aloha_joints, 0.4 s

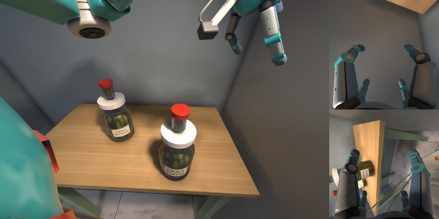R joints -30 23 -43 123 1 -33 -143, 214 -85 846, 58 53 -62, -79 19 -58, 126, tips 0 -73 123, 73 0 123, 0 73 123, -73 0 123. L joints 57 41 -46 129 43 -80 5, 453 61 1168, 61 -46 -64, 4 83 -55, 110, tips 0 62 123, 61 0 123, 0 -62 123, -62 0 123. Torso joints 577. Base. Head 40 38. Camera 142 56 1184, 60 51 -62, 64 -77 0
[0.994, 0.722, -0.801, 2.259, 0.745, -1.397, 0.085, 0.87, 0.000, 0.062, 0.123, 0.061, 0.000, 0.123, 0.000, -0.062, 0.123, -0.062, 0.000, 0.123, -0.528, 0.409, -0.749, 2.143, 0.024, -0.582, -2.494, 1.00, 0.000, -0.073, 0.123, 0.073, 0.000, 0.123, 0.000, 0.073, 0.123, -0.073, 0.000, 0.123, 0.577, 0.000, 0.000, 0.000, 0.699, 0.662]

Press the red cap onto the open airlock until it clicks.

done
